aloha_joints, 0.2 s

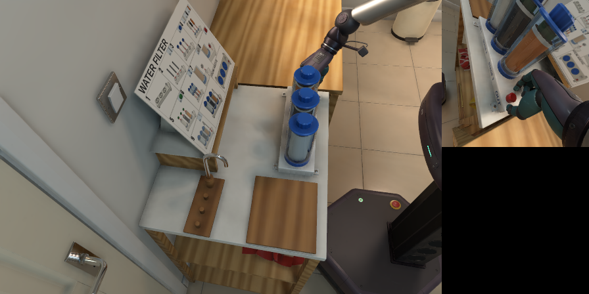R joints 92 79 52 91 -22 41 -96, 400 -288 52, 6 3 -100, 68 73 6, 23, tips 15 20 124, 15 73 125, 6 44 71, -10 41 62, -22 39 56. Torso joints 801. Base. Camera 484 546 868, 19 -54 -82, -98 -20 -9
[1.606, 1.371, 0.906, 1.595, -0.380, 0.709, -1.683, 0.24, 0.015, 0.020, 0.124, 0.015, 0.073, 0.125, 0.006, 0.044, 0.071, -0.010, 0.041, 0.062, -0.022, 0.039, 0.056, 0.801, 0.000, 0.000, 0.000]

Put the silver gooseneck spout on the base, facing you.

[1.623, 1.306, 0.937, 1.629, -0.357, 0.736, -1.657, 0.24, 0.015, 0.020, 0.124, 0.015, 0.073, 0.125, 0.006, 0.044, 0.074, -0.010, 0.040, 0.065, -0.021, 0.039, 0.057, 0.802, 0.000, 0.000, 0.000]
